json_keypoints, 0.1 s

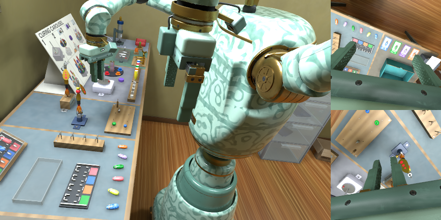R 498 -119 197, -3 3 -100, 64 77 0, 20. L 339 312 382, 0 0 -100, 0 100 0, 110. Base. Camera 456 663 578, -24 -81 -53, -97 18 16
{"right": {"points": [501.9, -122.4, 317.1, 485.5, -134.2, 197.2, 510.8, -103.8, 197.3]}, "left": {"points": [338.8, 312.3, 501.6, 338.8, 377.2, 381.5, 338.9, 247.2, 381.6]}, "base": [0.0, 0.0, 0.000]}

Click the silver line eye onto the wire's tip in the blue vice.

{"right": {"points": [473.4, -140.2, 287.6, 454.5, -147.1, 167.7, 487.0, -124.8, 167.8]}, "left": {"points": [338.9, 312.0, 501.6, 339.0, 377.0, 381.6, 339.2, 247.0, 381.6]}}
